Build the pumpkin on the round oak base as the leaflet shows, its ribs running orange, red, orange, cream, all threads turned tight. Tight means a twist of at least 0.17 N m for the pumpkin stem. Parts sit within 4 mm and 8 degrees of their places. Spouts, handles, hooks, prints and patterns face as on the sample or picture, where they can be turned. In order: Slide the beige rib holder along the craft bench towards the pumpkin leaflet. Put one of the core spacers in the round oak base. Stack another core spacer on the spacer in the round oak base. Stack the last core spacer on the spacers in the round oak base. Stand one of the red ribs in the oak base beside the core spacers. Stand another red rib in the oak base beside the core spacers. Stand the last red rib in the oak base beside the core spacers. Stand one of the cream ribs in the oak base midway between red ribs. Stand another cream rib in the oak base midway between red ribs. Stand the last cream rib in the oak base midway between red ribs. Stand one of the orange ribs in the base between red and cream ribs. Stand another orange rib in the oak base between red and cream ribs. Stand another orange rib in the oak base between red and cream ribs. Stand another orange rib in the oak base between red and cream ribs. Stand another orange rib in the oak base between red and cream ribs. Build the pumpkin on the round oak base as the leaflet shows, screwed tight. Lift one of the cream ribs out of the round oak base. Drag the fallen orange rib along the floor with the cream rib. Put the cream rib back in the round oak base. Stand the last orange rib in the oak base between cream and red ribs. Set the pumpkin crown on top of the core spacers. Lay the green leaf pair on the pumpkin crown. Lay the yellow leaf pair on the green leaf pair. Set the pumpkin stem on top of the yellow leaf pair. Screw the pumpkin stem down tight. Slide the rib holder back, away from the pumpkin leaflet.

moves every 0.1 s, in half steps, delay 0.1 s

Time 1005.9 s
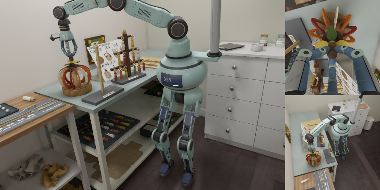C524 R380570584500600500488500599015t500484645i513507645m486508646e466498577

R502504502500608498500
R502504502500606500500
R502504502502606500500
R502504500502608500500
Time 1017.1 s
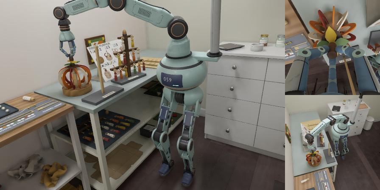C524 R380570584500600500600500510021t500481646i515509646m483510645e466499577

Rt500499500
Rt500499500i503501500
R502500500500498500500t500498501m499501501
R500496500500488500500i503501501m498501501
R500492500500474500500
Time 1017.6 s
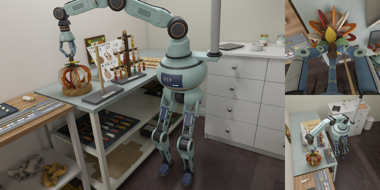C524 R381571584500600500599500511026t500479646i518510646m482510646e466498577

R500496500500460498500t500499500
R500498500500450498500
R500500500500428500500
R500500500500408500500
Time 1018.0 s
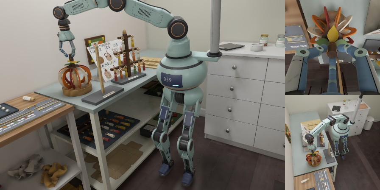C524 R381570584501600500590499544029t500477647i519511647m480511646e466499577

R500500500498398500500
R500502500498394500500
R500500500498396500500
R500500500500394500500
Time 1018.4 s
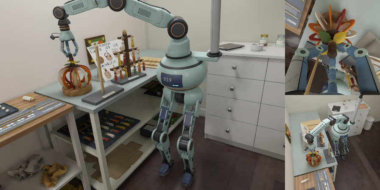C524 R381570584501600500544500590029t500477647i519511647m480511646e466499577

R500500500500394500500
R500500500498394500500
R500500500498396498500
R500500500500396498500
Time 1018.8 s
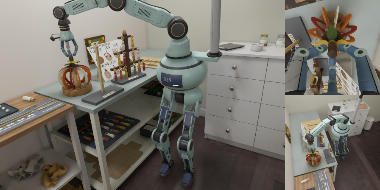C524 R381570584500600500467500594029t500477647i519511647m480511646e466498576

R500500500500396500500
R500500500498394500500
R500500500498394500500
R500500500498396498500
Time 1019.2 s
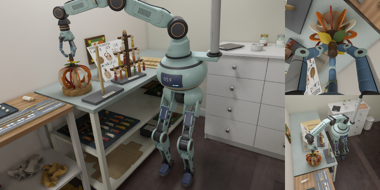C524 R381570584500600500406500534029t500477647i519511647m480511646e466498577

R500500500500396498500
R500500500500396500500
R500500500498394500500
R500500500498394500500
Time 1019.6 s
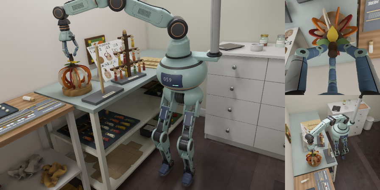C524 R381570584501600501406501467029t500477647i519511647m480511646e466499576

R500500500500394500500
R500500500500394500500
R500500500498394500500
R500500500498396498500
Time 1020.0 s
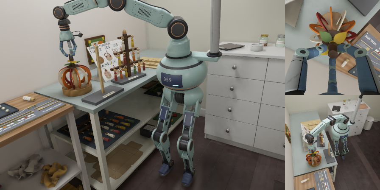C524 R381570584500600500466500406029t500477647i519511647m480511646e466498577

R500500500500396500500
R500502500500396500500
R500500500500396500500
R500500500498398500500
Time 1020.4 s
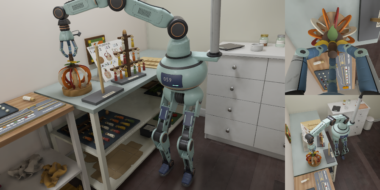C524 R381570584501600500534500406029t500477647i519511647m480511646e466499577

R500500500498414500500
R500500500500436500500
R500500500500464500500
R500500500500488500500
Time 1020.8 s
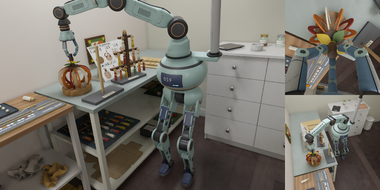C524 R381570584501600500585500447029t500477647i519511647m480511646e466499577

R500500500
Rt500505500i495498500m504498500
Ri495497500
Rt500505500i495497500m504498500
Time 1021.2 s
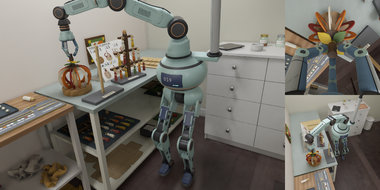C524 R381570584501600500586500449025t500480647i518510647m482510647e466499576

Rt500505500i495497500m504498500
Rt500501500i499499500m504497500
Rt500504498i493496496m506497497
Rt500514492i481489488m518490489
Rt500523486i471483478m528484479
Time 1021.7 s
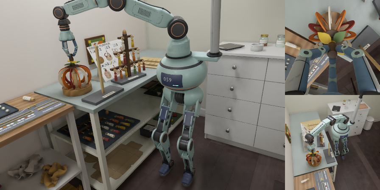C524 R381570584501600500586500449019t500482647i515508647m485509647e466499576

Rt500525484i469482475m530482476
Rt500524486
Rt500524486i470482476m529482477
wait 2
R500498500500510500500
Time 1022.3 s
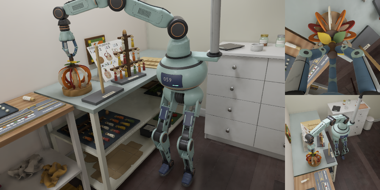C524 R381570584501600500586500449015t500484645i513508646m486509646e466499576

R500500500500532500500
R500500500500560500500
R500502500502586500500
R500504500502598500500
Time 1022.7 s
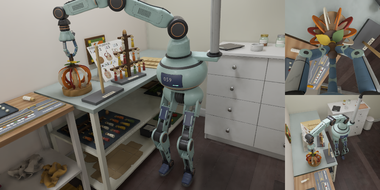C524 R381570584501600500565500424015t500485645i513508646m486509646e466499576

R500504500502602500500
R500506500500598500500
R500504500500588500500
R500504500502578500500
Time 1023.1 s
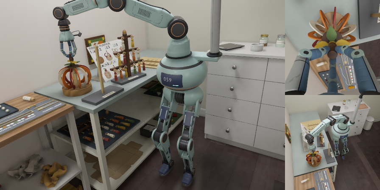C524 R381570584501600500506500400015t500484645i513508646m487509645e466499577

R500504500502568500500
R500504502500562500500
R500504502500560500500
R500504502500562500500
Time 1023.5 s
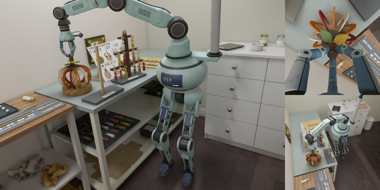C524 R381570584501600500455500411015t500485645i513508646m487509645e466499576

R500504500502562500500
R500504500502560500500
R500506502500560500500
R500504502500562500500m527481478
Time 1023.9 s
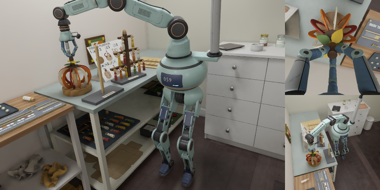C524 R381570584500600500417501444015t500484645i514507646m487509645e466499576

R500504502500562500500
R500504500502560500500i468485476m526479478
R500504500502560500500
R500504500500554500500i466488476m524478479
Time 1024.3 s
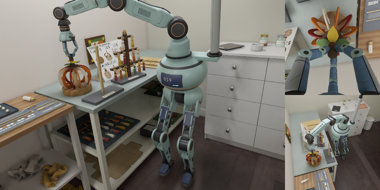C524 R380570584500600501401500487015t500484645i515505646m489510645e466499576

R500500500500500500500
hold
hold
hold
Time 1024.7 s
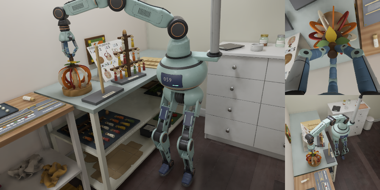C524 R380570584500600500400500492015t500484646i515506646m488509645e466499576

hold
Rt501523486i467488477m524478479
R500504500500506500500t501521489i470490481m520479483
R500508500500518500500t501522487i469490479m521479481
R500512500500524500500t501524486i466488476m524477479
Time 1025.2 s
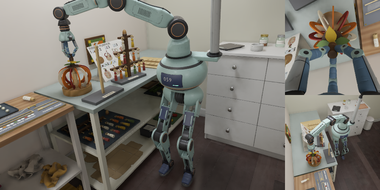C524 R380570584500600500400500498015t500484646i515506646m488509645e466499576

R500514500502526500500t501524486
R500512500502520500500t501524485i466489476
R500512500500510498500t501524485
hold
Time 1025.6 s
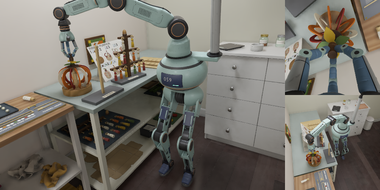C524 R380570584500600501401500510015t500485645i514506646m488509645e466499576

Rt501524486m523476478
R498502500500500500500
Rt501524486i465490476m523475478
hold
hold
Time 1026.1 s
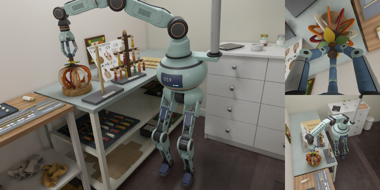C524 R380570584500600500401500510015t500484646i514506646m488509645e466499576

hold
R500500500500500500500
Rt501524486i465491476m522475478
Rt501524486
Rt501524485m522474478
R498502500t501516492i476491486m518484487
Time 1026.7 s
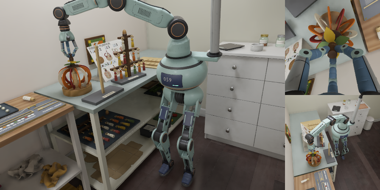C524 R380570584500600500400500509015t500484645i514506646m487509645e466499576

R500508500500504500500t500504499i494498498m504495498
R500512502t500499500i501501500m499501500
Rt500497500i502502500m497501500
R500512500t500493500i506505500m494502500
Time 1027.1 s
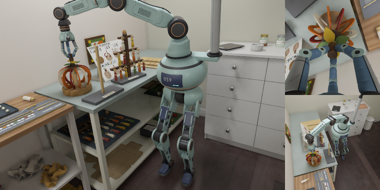C524 R381571584500600500401500511019t500483646i516506646m487510646e466499577

Rt500489500i508508500m490504500
Rt500492500i508507500m491504501
Ri504504500m494502501
hold
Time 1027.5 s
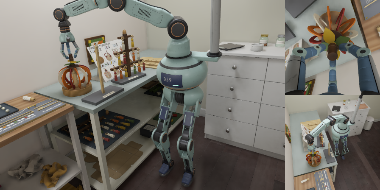C524 R381572584500600500401500511039t500472646i525514646m477514646e466499576

Ri499500500
R500494500
R500480500
R500462502t500491500i508505500m492505500
R503446506t500479500i519511500m481511500
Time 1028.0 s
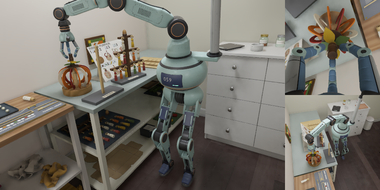C524 R380570584500600500401500511039t500472646i524514646m476514646e466498576

R511438514t500478500i520511500m481511500
R527440534500496498500
R545450554500492498500t500494500i506504500
R558466568500488498500
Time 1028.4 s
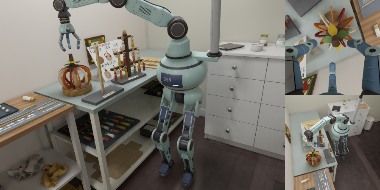C524 R385556589501600500400501509084t500449646i544525646m457525647e472489579

R566480577500486498500
R569492584498484498500
R567502583498482498500
R567508583497480496500
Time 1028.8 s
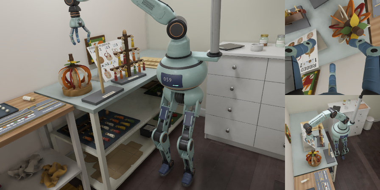C524 R399553606501600499400501498086t500448646i544526647m456525647e482477586

R569514583499480496500
R568518581500480498500
R571520582498478498500
R569520583498478498500
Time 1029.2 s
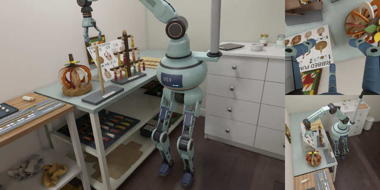C524 R414556623503600498402502482087t500448646i544526647m456525647e489471592

R568522581497480496500
R568524581498478498500
R570526580500478498500
R570526578500478500500
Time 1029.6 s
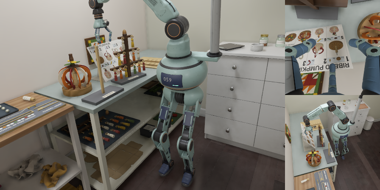C524 R427561639504600496405502468087t500448646i544526647m456525647e493469598

R570528578500478500500
R570528576500478500500
R569528574500478500500
R571530574500478500500
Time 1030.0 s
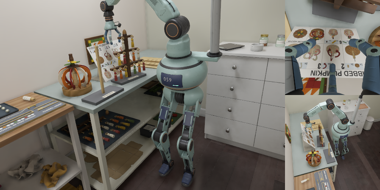C524 R442567656504600496412502453087t500448646i544526647m456525647e498468606

R573532574500478500500
R573534572500478500500
R572536570500478502500
R572540570502480502500
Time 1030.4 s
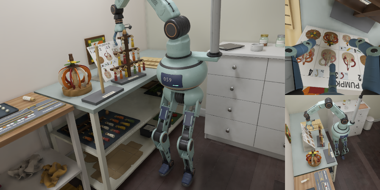C524 R458574672504600496421501439087t500448646i544526647m456525647e502470615

R572544570502482502500
R569546564502482502500
R571550562502484502500
R571556560502486502500
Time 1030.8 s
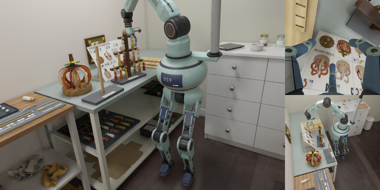C524 R474583687503600497431500428087t500448646i544526647m456525647e507473625

R568560556502486502500
R567564552502488502500
R565568551503490504500
R562572549505490503500
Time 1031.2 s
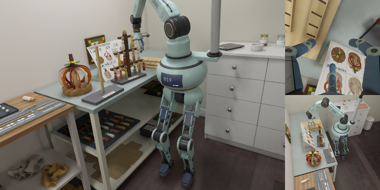C524 R489596699502600498438500421087t500448646i544526647m456525647e512480637

R555572542504492501500
R543568533502494500500
R531560523502496500500
R516548511
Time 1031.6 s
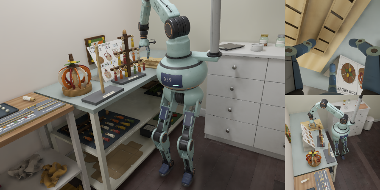C524 R501611709500600499444500417087t500448646i544526647m456525647e517490648

R505532503
R500514500
R500504500
hold
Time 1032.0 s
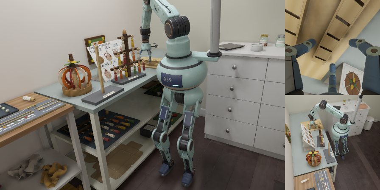C524 R503619710501600500444500417087t500448646i544526647m456525647e517495651

hold
R498518502500500502500
R496534503
R496538503
R498534500
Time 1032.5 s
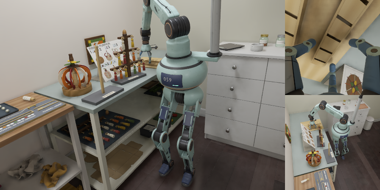C524 R502622711500600500444500417087t500448646i544526647m456525647e517497652

R500520500
hold
hold
Rt500506500i495497500m505497500
Rt500512500i490494500m510494500
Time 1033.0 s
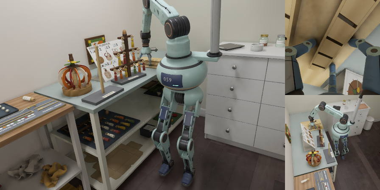C524 R502627711500600500444500417086t500448646i544526647m456525647e516501654

Rt500512500i490494500m510494500
Rt500512500i490494500m510494500
Rt500499500i490494500m510494500
R500500498t500509498i489493497m511493497
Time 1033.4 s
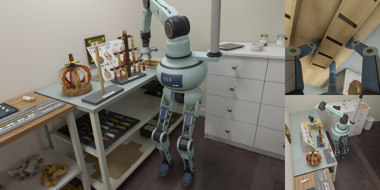C524 R502627711500600500444500417064t500459647i534520647m466520647e516501654

Rt500521494i479486491m522486491
Rt500531489i472482485m528481485
Rt500531489i477482488m523482488
Rt500535487i481480489m518479489
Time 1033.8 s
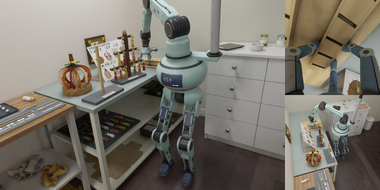C524 R502627711500600500444500417047t500459646i520518643m480518644e516501654

Rt500532489i486479491m515478490
Ri487478491
Ri487478490m514477489
R500498500500498500500
R499498504i488477490m513477489
R496498509500496500500i489477491m512477490
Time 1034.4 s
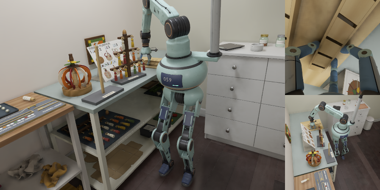C524 R502627710500600500445500417046t500459646i520517644m480517644e516501654

R493498516500494500500
R492496520500492500500i491476491m511476490
R490496522500488500500
R487498527500486502500t500534488i493475491m511478490
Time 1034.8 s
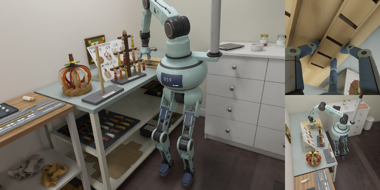C524 R501627713500600500448500415046t500458647i518517644m478515644e516503655

R486498531500484502500i496475492m512479491
R484498536500482500500
R484498534500480500500i499473492m512480491
R482498534500480502500
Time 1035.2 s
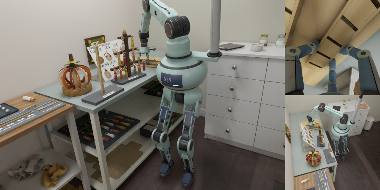C524 R499627719500600500455500411047t500457647i516518643m476513645e515507657

R486498531500480500500
R488498531500482500500i501473493m513480490
R488498525500484500500
R490498524500486502500
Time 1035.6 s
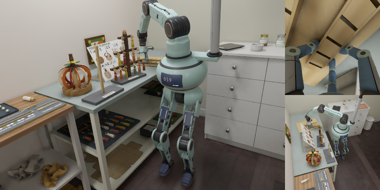C524 R495627726500600500466500406047t500457647i516517644m475513645e515514659

R492498520500486502500
R493498518500488500500
R492498514500490500500i502474493
R494498511500490500500
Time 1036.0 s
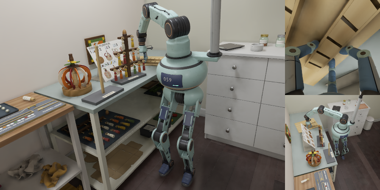C524 R494627730500600500472500404047t500457647i516517644m475512645e515518660

hold
R498498502
hold
hold
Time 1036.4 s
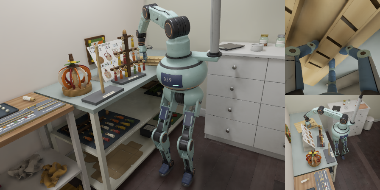C524 R493627731500600501473501404047t500457647i516517644m475512645e515519660

Rt500528492i501481496m513488493
Rt500510498i499496499m504494498
Rt500499500i501501500m499500500
Rt500497500i503501500m497501500
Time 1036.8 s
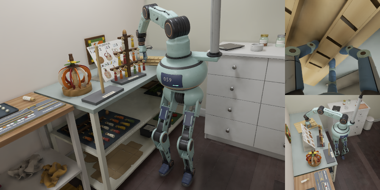C524 R493627732500600501474501403048t500456647i516517644m476513645e515519660

Rt500495500i505502500m495502500
Rt500489500i523509502m483510501
Ri527511502
Rt500498500i520505502m489507501
